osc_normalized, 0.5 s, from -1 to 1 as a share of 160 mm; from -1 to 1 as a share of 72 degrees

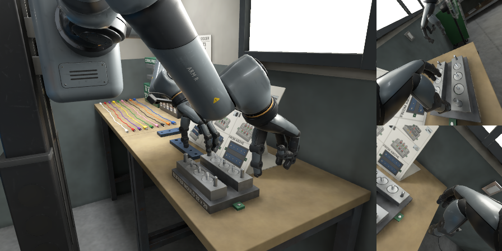R 401 -341 148, -1 -1 -100, 98 18 -1, 60, tips 16 8 124, 27 85 124, 6 85 125, -13 40 66. L 335 -82 110, 3 -9 -100, -56 82 -9, 71, tips 17 -3 124, 28 -90 125, 6 -90 124, -13 -41 66. Base. Camera 55 -765 409, 33 89 -30, 94 -35 -3

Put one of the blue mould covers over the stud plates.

[0.000, 0.000, 0.000, 0.000, 0.000, 0.000, -0.25, 0.000, 0.000, 0.000, 0.000, 0.000, 0.000, 0.000, 0.000, 0.000, 0.000, 0.000, 0.000, 0.091, 0.727, -0.057, 0.009, -0.004, -0.162, -0.49, 0.000, 0.000, 0.000, 0.000, 0.000, 0.000, 0.000, 0.000, 0.000, 0.000, 0.000, 0.000, 0.000, 0.000, 0.000]
